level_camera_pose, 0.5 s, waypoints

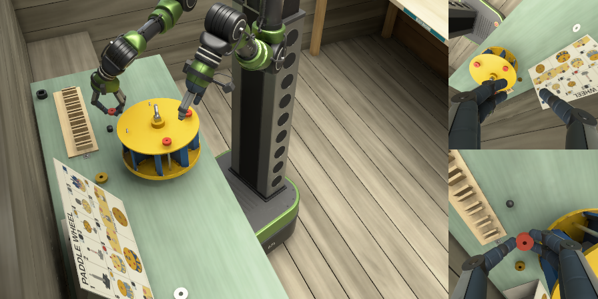R -387 1084 1256, 0 100 -1, 100 0 3, 18, tips 0 -18 144, 12 18 146, -12 17 146. L -96 800 941, -32 94 12, -34 0 -94, 51, tips 0 35 145, 12 -34 146, -12 -33 147. Base. Camera 1230, 0 71 70, 100 1 0
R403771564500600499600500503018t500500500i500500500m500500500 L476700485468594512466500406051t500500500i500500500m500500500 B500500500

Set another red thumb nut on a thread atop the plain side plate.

R413754539501600499599499489003t500515494i500486495m500487495 L476700485468594512466500406052m500499500
